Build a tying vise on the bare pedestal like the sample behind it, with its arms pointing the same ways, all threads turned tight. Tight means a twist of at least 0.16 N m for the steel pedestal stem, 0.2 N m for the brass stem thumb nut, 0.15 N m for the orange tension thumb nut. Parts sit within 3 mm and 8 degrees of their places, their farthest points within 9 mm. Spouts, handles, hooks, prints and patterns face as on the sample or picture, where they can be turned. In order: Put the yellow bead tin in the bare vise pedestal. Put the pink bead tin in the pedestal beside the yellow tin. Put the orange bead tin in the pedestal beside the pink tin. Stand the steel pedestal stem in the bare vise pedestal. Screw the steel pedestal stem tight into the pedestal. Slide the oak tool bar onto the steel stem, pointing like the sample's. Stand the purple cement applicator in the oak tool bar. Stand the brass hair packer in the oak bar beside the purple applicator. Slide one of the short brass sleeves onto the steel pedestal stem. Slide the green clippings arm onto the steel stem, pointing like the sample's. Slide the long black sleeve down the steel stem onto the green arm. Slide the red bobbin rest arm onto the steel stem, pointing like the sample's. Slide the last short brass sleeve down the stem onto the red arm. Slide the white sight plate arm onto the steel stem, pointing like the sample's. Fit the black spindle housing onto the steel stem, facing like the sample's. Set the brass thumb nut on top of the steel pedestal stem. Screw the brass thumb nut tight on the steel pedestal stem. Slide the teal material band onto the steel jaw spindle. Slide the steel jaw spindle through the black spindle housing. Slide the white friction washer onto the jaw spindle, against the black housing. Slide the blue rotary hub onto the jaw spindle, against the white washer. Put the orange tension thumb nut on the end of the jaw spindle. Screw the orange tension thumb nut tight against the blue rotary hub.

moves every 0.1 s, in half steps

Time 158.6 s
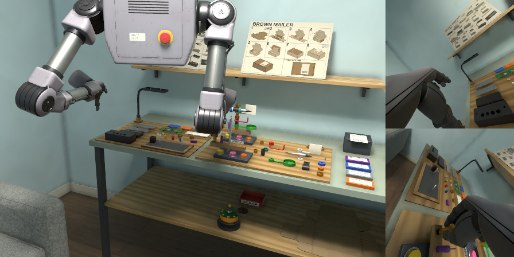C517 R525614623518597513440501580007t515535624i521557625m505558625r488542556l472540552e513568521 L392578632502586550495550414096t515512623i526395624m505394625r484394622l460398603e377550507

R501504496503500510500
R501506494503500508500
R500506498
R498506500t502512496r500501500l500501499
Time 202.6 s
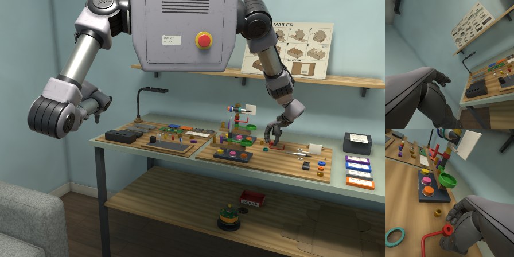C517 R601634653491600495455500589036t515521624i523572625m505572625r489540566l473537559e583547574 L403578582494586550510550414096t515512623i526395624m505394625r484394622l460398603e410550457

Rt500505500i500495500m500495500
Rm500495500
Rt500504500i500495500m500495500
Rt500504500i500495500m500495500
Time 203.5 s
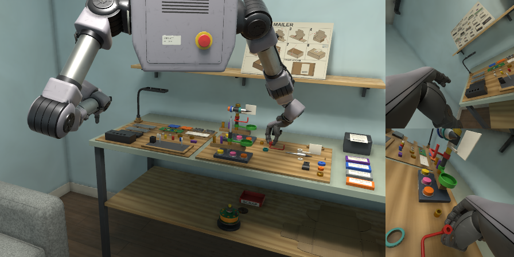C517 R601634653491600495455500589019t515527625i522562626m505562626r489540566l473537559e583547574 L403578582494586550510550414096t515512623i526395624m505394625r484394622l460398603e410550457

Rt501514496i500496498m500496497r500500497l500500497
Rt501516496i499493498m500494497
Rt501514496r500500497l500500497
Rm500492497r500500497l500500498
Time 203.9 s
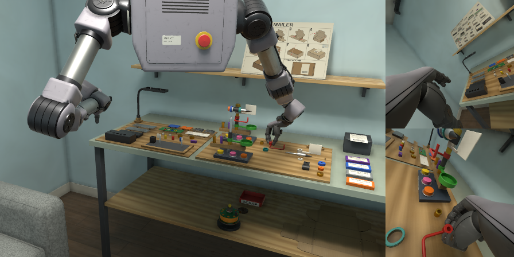C517 R601634653491600495455500589017t515530624i522562626m505562625r489540563l473537556e583547574 L403578582494586550510550414096t515512623i526395624m505394625r484394622l460398603e410550457

Rl500500498
Rr500500497l500500498
hold
R500498500i499493497r500501497l500501498
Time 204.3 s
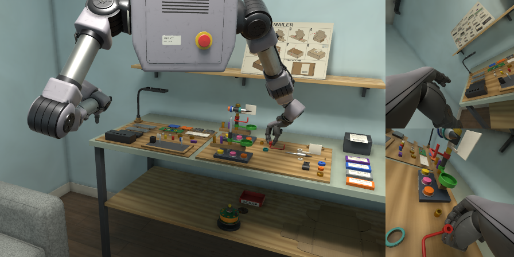C517 R601634653491600495455500589017t515530624i522562626m505562625r489540559l473537554e583547574 L403578582494586550510550414096t515512623i526395624m505394625r484394622l460398603e410550457

R500484500
R500466498
R489448490t502514496r500501499l500501499
R474434482
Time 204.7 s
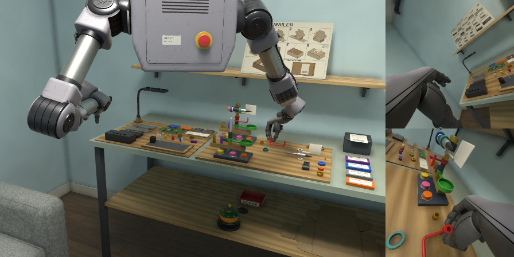C517 R600627653492600495455500589017t515530624i522562625m505562625r488541557l473539552e586551565 L403578582494586550510550414096t515512623i526395624m505394625r484394622l460398603e410550457

R452430469
R435430458500502502500r500502499l500501499
R424434453
R422434450
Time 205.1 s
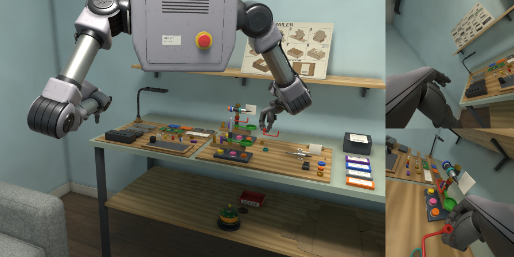C517 R588612645492600496456500590017t515530624i522562625m505562625r488543556l472540551e592556546 L403578582494586550510550414096t515512623i526395624m505394625r484394622l460398603e410550457

R422436452
R420438450498502502500
R422442450
R420442450
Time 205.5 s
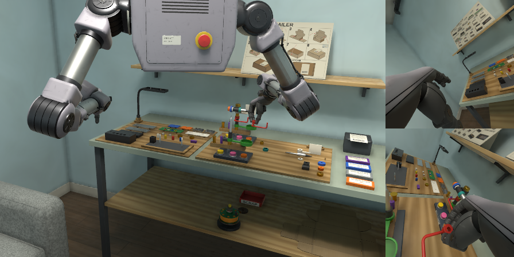C517 R571599634491600495457501590017t515530624i522562625m505562625r488543556l472540551e594557535 L403578582494586550510550414096t515512623i526395624m505394625r484394622l460398603e410550457

R418442450500500500500
R418446450
R416450450
R418454450498502502500
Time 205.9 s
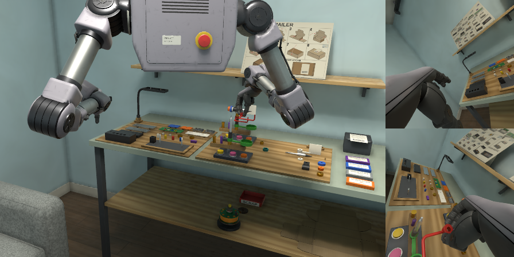C517 R554588623492600496457500590017t515530624i522562625m505562625r488543556l472540551e586563528 L403578582494586550510550414096t515512623i526395624m505394625r484394622l460398603e410550457

R430474455
R446492466
R470502482
R489502494
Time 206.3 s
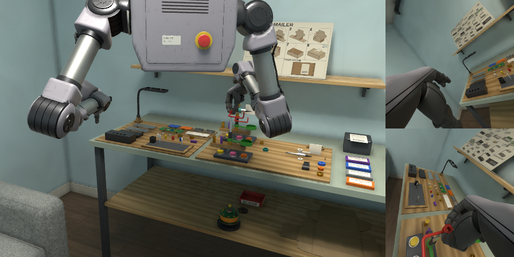C517 R543584616491599495458501591017t515530624i522562625m505562625r488543556l472540551e569570525 L403578582493586550510550414096t515512623i526395624m505394625r484394622l460398603e410550457

hold
hold
hold
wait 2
R498508500500496498500
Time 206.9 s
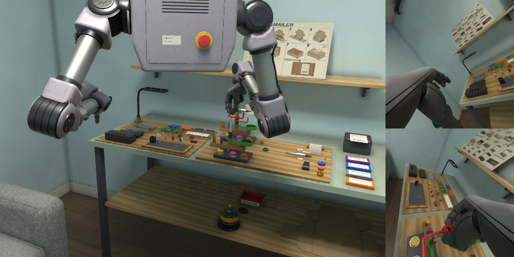C517 R543585616491599495458501591017t515530624i522562625m505562625r488543556l472540551e568570525 L403578582494586550510550414096t515512623i526395624m505394625r484394622l460398603e410550457

R496514497498494498500
R496520497
R500524500
R500524500
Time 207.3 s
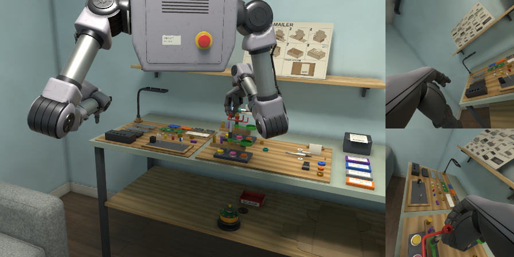C517 R542588616492599494456502590017t515530624i522562625m505562625r488543556l472540551e566571524 L403578582494586550510550414096t515512623i526395624m505394625r484394622l460398603e410550457

R500526500
R500538500
R500552500
R500556500
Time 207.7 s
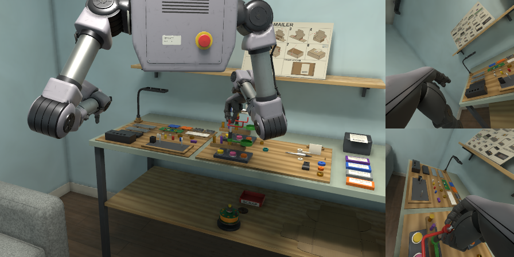C517 R543596616492599493456502590017t515530624i522561625m505562625r488543556l472540551e564571521 L403578582494586550510550414096t515512623i526395624m505394625r484394622l460398603e410550457

R500550500
R500538500
R498526500
R500512500
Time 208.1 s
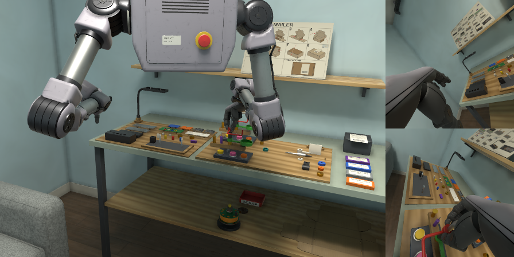C517 R542605616492599493456502590017t515530624i522561625m505562625r488543556l472540551e562572519 L403578582494586550510550414096t515512623i526395624m505394625r484394622l460398603e410550457

R500504500
hold
hold
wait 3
R500502500t501507498i500497499m500497499
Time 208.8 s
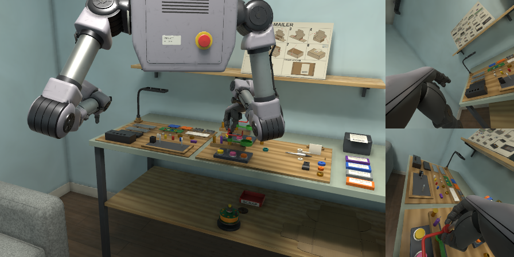C517 R543605616492599494456502590017t515530624i522561625m505562625r488543556l472540551e562572519 L403578582494586550510550414096t515512623i526395624m505394625r484394622l460398603e410550457

R500504500t500499500i500499500m500499500
Ri500501500m500501500
hold
Rt500500499i500501500m500501500
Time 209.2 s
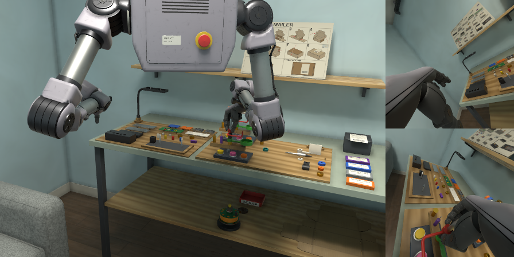C517 R543606616492599494456502590020t515528624i522563625m505563625r488543556l472540551e562572519 L403578582494586550510550414096t515512623i526395624m505394625r484394622l460398603e410550457

Rt500499500i500501500m500502500
Rt500495500i501506500m500506500
Rt500494500i501507500m500508500r500498504l500499504
Rt500496500m500506500r500499505
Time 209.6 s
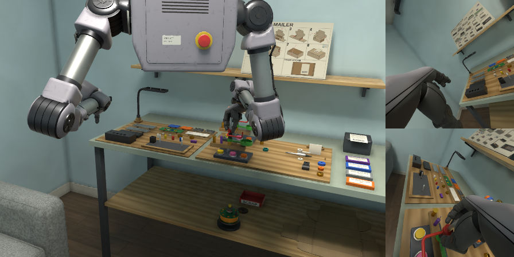C517 R543606616492599494456502590029t515524624i522568625m505568625r488543556l472540552e562572519 L403578582494586550510550414096t515512623i526395624m505394625r484394622l460398603e410550457

Ri500503500r500499505l500499504
Rr500499505l500499504
Rr500499505l500499504
R500496500t500502500m500499500r500499504l500499504
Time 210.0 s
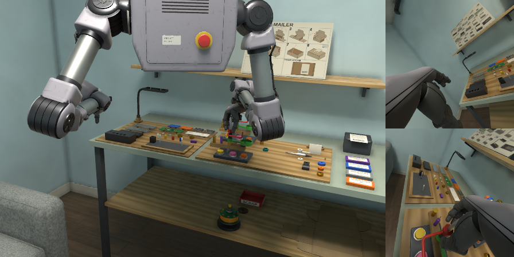C517 R543606616492599494456502590034t515522624i523571625m505571625r489541564l473538558e562572519 L403578582494586550510550414096t515512623i526395624m505394625r484394622l460398603e410550457

R500482500t500504500i500499500m500498500r500499502l500499502
R504468503t500501500i500500501m500499500r500499501
R519460511500504500500t500503500i500499500m500498500
R538462520500510500500t500499500m500500501
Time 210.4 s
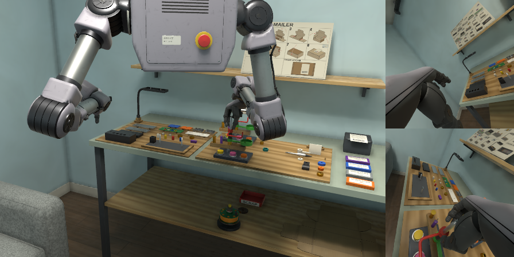C517 R544600616492599494457502590030t515525624i523570626m505570625r489540566l473537560e565571520 L403578582494586550510550414096t515512623i526395624m505394625r484394622l460398603e410550457

R564474533502514500500m500501500
R585490545502516500500m500501500
R598500550500518498500
R599506555500518498500
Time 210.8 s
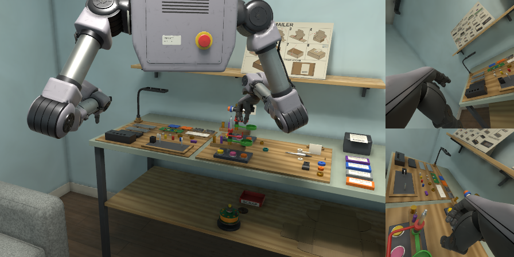C517 R560597625492600495467502594031t515524624i522569625m505570625r489540566l473537560e584564526 L403578582494586550510550414096t515512623i526395624m505394625r484394622l460398603e409550457

R599512557502518498500
R597514556502518498500
R595520556502518498500
R591524558502516498500
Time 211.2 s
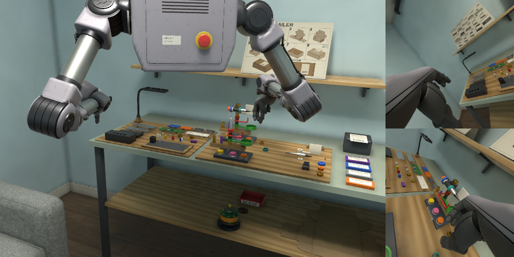C517 R580600637492600497479502598031t515524624i522569625m505570625r489540566l473537560e595556534 L403578582494586550510550414096t515512623i526395624m505394625r484394622l460398603e410550457

R586534559502516498500
R578544560502518498500
R556564559502520498500
R528580555502520498500
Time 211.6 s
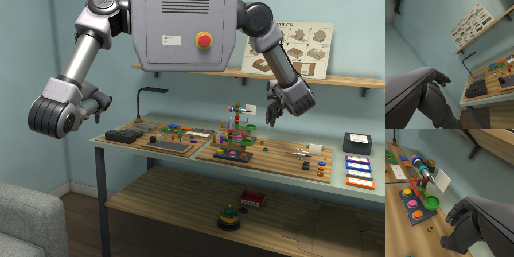C517 R597609650492600499492501600031t515524624i522569625m505570625r489540566l473537560e592556546 L403578582494586550510550414096t515512623i526395624m505394625r484394622l460398603e410550457

R487582534500516498500
R455574516501514496500
R447558502501512496500
R454538499502508498500
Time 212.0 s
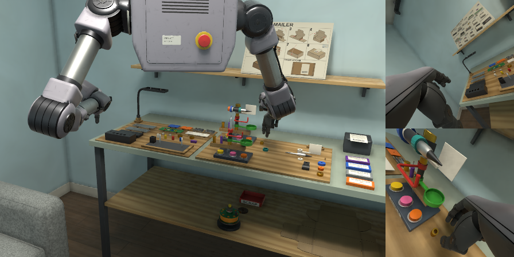C517 R592624654493600500503501600031t515524624i523569625m505570625r489540566l473537560e578562552 L403578582493586550510550414096t515512623i526395624m505394625r484394622l460398603e410550457

R476518499
R490508499
hold
hold
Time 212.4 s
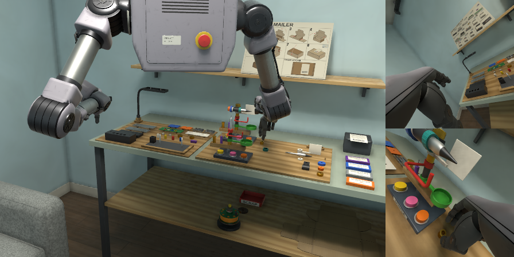C517 R589626654493600501505500600031t515524624i523569625m505570625r489540566l473537560e575563552 L403578582494586550510550414096t515512623i526395624m505394625r484394622l460398603e410550457

hold
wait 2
R498512500
R496522497
R496526497
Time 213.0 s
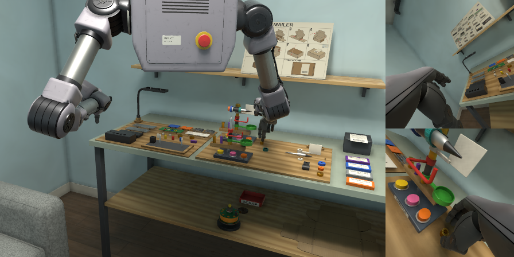C517 R588629654493600501505500600031t515524624i522569625m505570625r489540566l473537560e575563552 L403578582494586550510550414096t515512623i526395624m505394625r484394622l460398603e410550457

R500522500
R502520502
R500518500
R500512498
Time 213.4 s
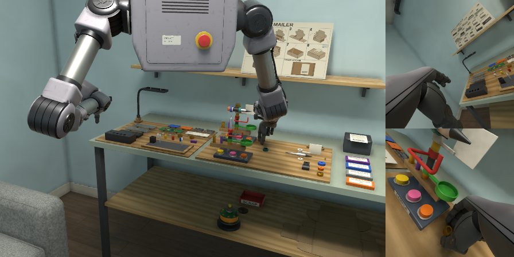C517 R588633654493600501505500600031t515524624i522569625m505570625r489540566l473537560e573563554 L403578582494586550510550414096t515512623i526395624m505394625r484394622l460398603e410550457

hold
hold
R500500500498502500500
hold
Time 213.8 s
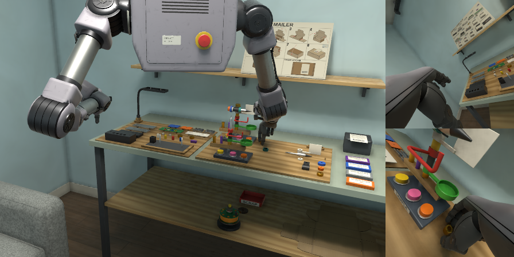C517 R588634654493600500506500600031t515524624i523569625m505570625r489540566l473537560e573563554 L403578582494586550510550414096t515512623i526395624m505394625r484394622l460398603e410550457

R498500500500500500500
Rt500501500m500498500
R500500500t500504500i500496500m500495500
Rm500495500
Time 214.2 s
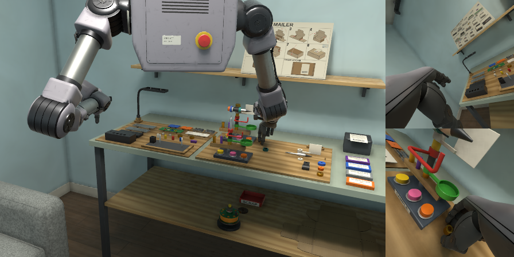C517 R588634654493600500505500600026t515526624i522568625m505567626r489540566l473537560e573563554 L403578582494586550510550414096t515512623i526395624m505394625r484394622l460398603e410550457

Rt500504500m500495499
Rt500504500i500496500m500495500
Rm500495500
Rt500503500i500496500m500496500
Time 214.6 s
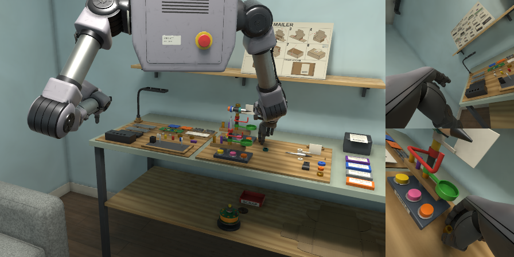C517 R588633654493600500505500600017t515530624i522563625m505561625r489540566l473537560e573563554 L403578582494586550510550414096t515512623i526395624m505394625r484394622l460398603e410550457

Rt500503500i500496500m500495500
Rt500504500i500496500m500495500
Rt500499500i500496500m500500499
Ri500496500m500501499
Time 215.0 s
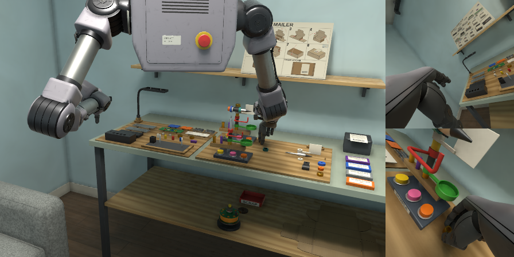C517 R588633654493600500505500600014t515530625i521559625m505559625r489540566l473537560e573563554 L403578582494586550510550414096t515512623i526395624m505394625r484394622l460398603e410550457

R500500500i500496500
Rt500506499i500500499m500497500
Rt501511498i500499499m500494499r500500497l500500498
Rt501508498i500501499m500496499
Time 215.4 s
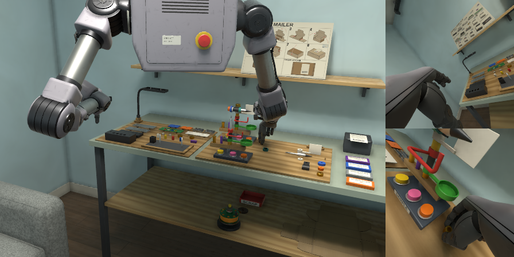C517 R588633654493600500505500600011t515532624i521559625m505559626r489540564l473537559e573563554 L403578582494586550510550414096t515512623i526395624m505394625r484394622l460398603e410550457

Ri500498499r500500497l500500497
Rt500507498i500497499m500495498r500500497
Ri500496499l500500498
Rt500508498r500500497l500500498
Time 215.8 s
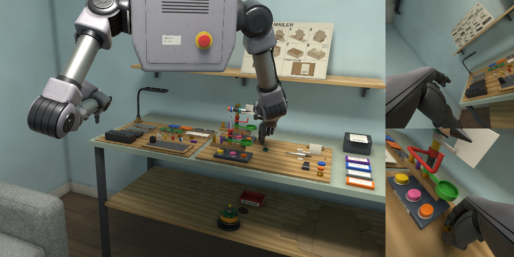C517 R588633654493600500505500600011t515532624i521558625m505559626r489540561l473537556e573563554 L403578582494586550510550414096t515512623i526395624m505394625r484394622l460398603e410550457

R500498500r500501497l500500498
R500486500l500500498
R500470500m500494497r500501498l500501498
R500448500t500509498r500501498l500501498
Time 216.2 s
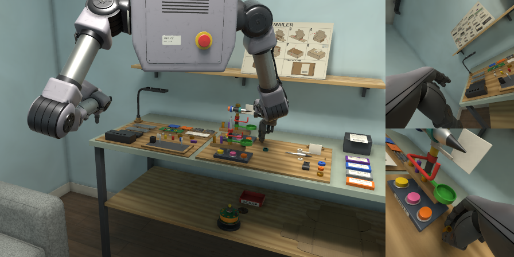C517 R588629654493600500505500600011t515532624i521558625m505558625r488541558l473538553e574563553 L403578582494586550510550414096t515512623i526395624m505394625r484394622l460398603e410550457

R501434496
R500434486t500510497i500496499r500501499l500501499
R496440469t500511497m500494497r500501499l500501499
R484446443r500501499
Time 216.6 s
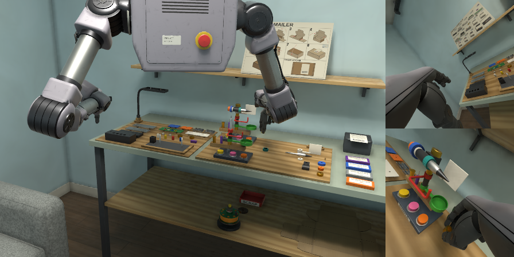C517 R588616650493600501505500600011t515533624i521558625m505558625r488542556l473539552e580563546 L403578582494586550510550414096t515512623i526395624m505394625r484394622l460398603e410550457

R468448425m500493497l500501499
R455452419
R447448422
R442448429
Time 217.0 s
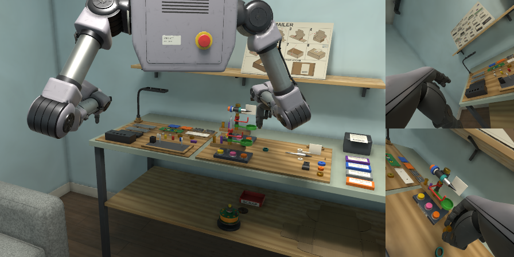C517 R578605633494600501505500600010t515533624i521558625m505558625r488543556l472540551e585563529 L403578582494586550510550414096t515512623i526395624m505394625r484394622l460398603e409550457

R437446432
R431446435
R430448439
R425448445
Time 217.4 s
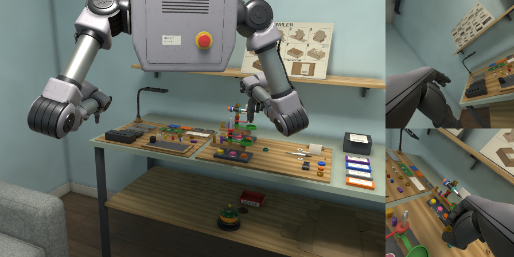C517 R564593620494600501505500600010t515533624i521558625m505558625r488543556l472540551e580566518 L403578582494586550510550414096t515512623i526395624m505394625r484394622l460398603e410550457

R420450450
R413452461
R413458475
R429476504
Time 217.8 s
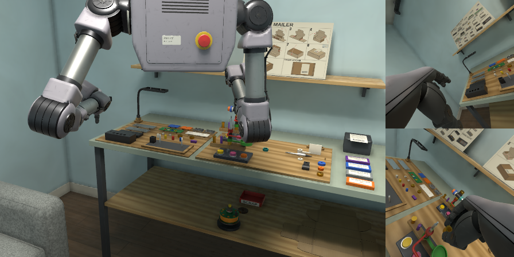C517 R547584613493600501506499600010t515533624i521558625m505558625r488543556l472540551e551573516 L403578582493586550510550414096t515512623i526395624m505394625r484394622l460398603e410550457

R450496527
R476504527
R492502511498500500500
hold
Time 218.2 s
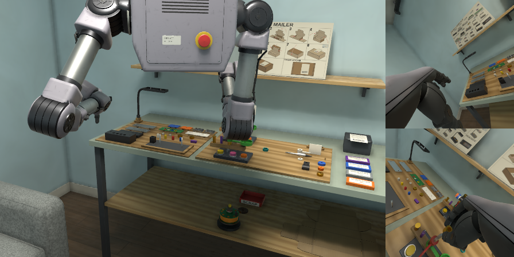C517 R543584616493600500506501600010t515533624i521558625m505558625r488543556l472540551e537573522 L403578582494586550510550414096t515512623i526395624m505394625r484394622l460398603e410550457

hold
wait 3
R498506498
R496514497500500502500
R498520498
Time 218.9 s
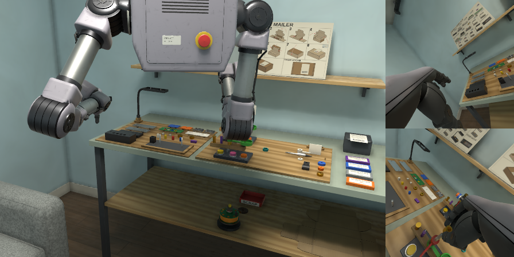C517 R542586616493600500506501600010t515533624i521558625m505558625r488543556l472540551e537573521 L403578582494586550510550414096t515512623i526395624m505394625r484394622l460398603e410550457

R500520500
R500520500
R500524500
R500532500
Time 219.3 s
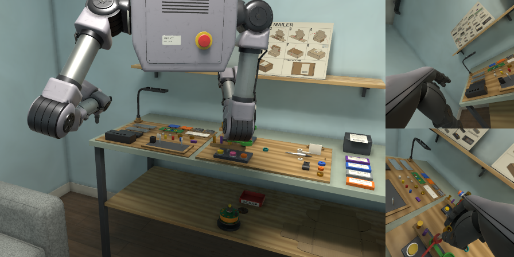C517 R542590616492600499505501600010t515533624i521558625m505558625r488543556l472540551e538573519 L403578582494586550510550414096t515512623i526395624m505394625r484394622l460398603e410550457

R500538500
R498542500
R500540500
R500532500
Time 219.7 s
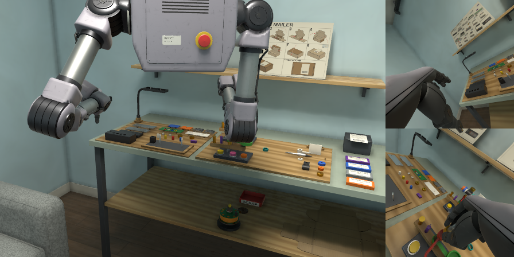C517 R542598616492600499506501600010t515532624i521558625m505558625r488543556l472540551e539573515 L403578582494586550510550414096t515512623i526395624m505394625r484394622l460398603e410550457

R498524500
R498512500
hold
Rt502511497m500492496
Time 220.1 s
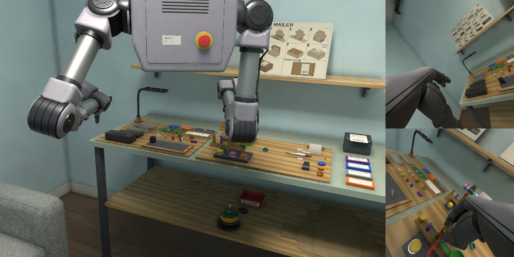C517 R542601616492600500506501600010t515532624i521558625m505558625r488543556l472540551e539573514 L403578582494586550510550414096t515512623i526395624m505394625r484394622l460398603e410550457

hold
Rt501508498i500498499m500494497
R500502500t500503500i500499500m500498500
Rt499500500i500501500m500501500
